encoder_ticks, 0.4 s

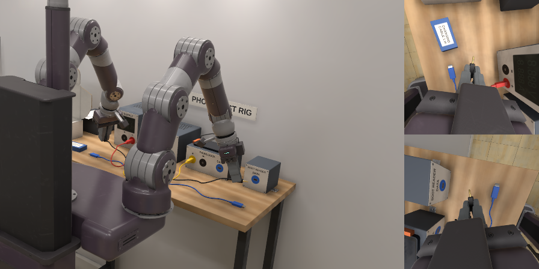R joints -3 17 20 105 -34 31 100, 469 -230 69, 19 -28 -94, -92 -38 -8, 11. L joints 10 19 17 110 -47 25 103, 455 331 66, 21 35 -91, 94 -33 9, 11. Torso joints 645. Base. Camera -783 -817 657, 82 48 -31, 53 -84 9
2012,2247,2278,3240,1664,2403,3183,11,2166,2262,2241,3302,1510,2329,3220,11,645,0,0,2048

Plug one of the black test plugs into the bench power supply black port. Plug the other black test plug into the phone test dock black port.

1976,2241,2267,3261,1676,2357,3017,0,2213,2274,2193,3336,1552,2247,2951,0,645,0,0,2048
